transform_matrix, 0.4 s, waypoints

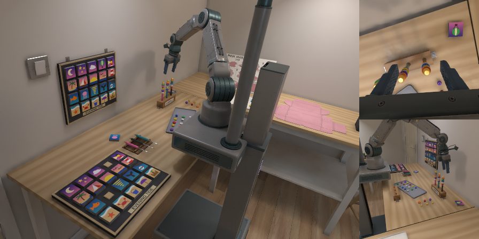R 561 -379 1021, 20 -4 -98, -20 -98 0, 70. Base. Camera -259 1006 1536, 40 -78 -48, -86 -50 9
matrix: 0.960 -0.201 0.196 0.561 -0.196 -0.980 -0.043 -0.379 0.201 0.003 -0.980 1.021; gripper: 0.070
base: 0.000 0.000 0.000

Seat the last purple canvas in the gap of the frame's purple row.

matrix: 0.948 -0.226 0.225 0.584 -0.219 -0.974 -0.056 -0.472 0.232 0.004 -0.973 0.958
